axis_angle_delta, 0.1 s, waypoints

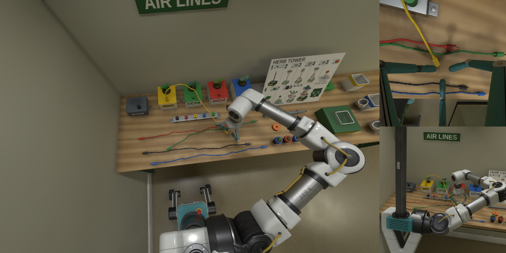R 560 -290 31, -3 -13 -99, -34 -93 14, 32, tips 0 -23 168, 20 11 167, -20 11 167. Base. Camera 314 -15 848, 36 -4 -93, -12 -99 0

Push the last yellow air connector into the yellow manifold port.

position: 0.6 1.1 -0.9; rotation: 0.16 -0.20 -0.97 8.8; gripper: 3.3; thumb: 0.0 -0.1 0.0; index: 0.0 0.0 0.1; middle: 0.0 0.0 0.0
base: 0.0 0.0 0.0
